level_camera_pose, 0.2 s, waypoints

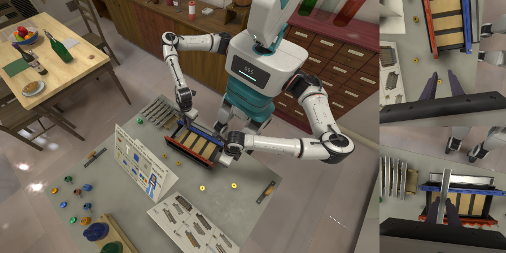R -54 819 496, -2 100 -2, 79 1 -61, 21. L 145 802 255, -1 100 0, 55 0 84, 33. Base. Camera 986, -4 86 51, 100 5 0
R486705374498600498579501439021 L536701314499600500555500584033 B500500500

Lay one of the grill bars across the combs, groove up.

R495705365498600497581500441000 L547700308500600500555500584033
